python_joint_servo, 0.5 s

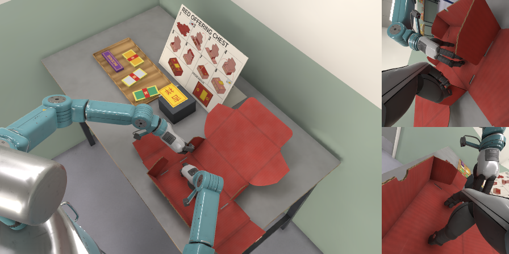R joints 56 8 -56 64 67 -62 -43, 530 21 16, 1 1 -100, 18 98 1, 87, tips 16 -4 124, 21 96 125, 3 101 125. L joints 62 39 -69 87 74 -36 -65, 600 131 77, 60 -1 -80, 0 100 -1, 0, tips 15 -42 123, 22 -54 124, 3 -54 124. Torso joints 294. Base. Camera 207 -404 1173, 35 45 -83, 78 -62 -1
right.servo_j([0.981, 0.142, -0.970, 1.118, 1.163, -1.078, -0.757])
right.gripper.move(0.087)
right.move_thumb(0.016, -0.004, 0.124)
right.move_index(0.021, 0.096, 0.125)
right.move_middle(0.003, 0.101, 0.125)
left.servo_j([1.080, 0.679, -1.196, 1.512, 1.296, -0.627, -1.141])
left.gripper.move(0.000)
left.move_thumb(0.015, -0.042, 0.123)
left.move_index(0.022, -0.054, 0.124)
left.move_middle(0.003, -0.054, 0.124)
torso.move(0.294)
base.move(0.000, 0.000, 0.000)

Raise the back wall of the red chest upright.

right.servo_j([0.974, 0.130, -0.976, 1.079, 1.165, -1.068, -0.780])
right.gripper.move(0.071)
right.move_thumb(0.016, 0.013, 0.126)
right.move_index(0.020, 0.086, 0.127)
right.move_middle(0.004, 0.096, 0.125)
left.servo_j([1.039, 0.718, -1.206, 1.594, 1.221, -0.615, -1.061])
left.move_thumb(0.019, -0.066, 0.111)
left.move_index(0.020, -0.039, 0.117)
left.move_middle(0.004, -0.048, 0.121)
torso.move(0.293)
